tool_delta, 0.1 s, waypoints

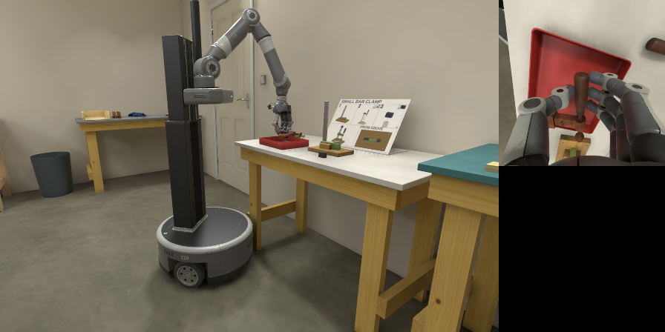R 192 197 1638, 0 100 1, 72 -1 70, 20, tips 0 -23 175, 30 19 174, 0 19 174, -30 19 175. Base. Camera 1043, 0 25 97, 100 1 0

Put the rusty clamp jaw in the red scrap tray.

R503496510500500501485t500525489i500488496m500488496r500488495
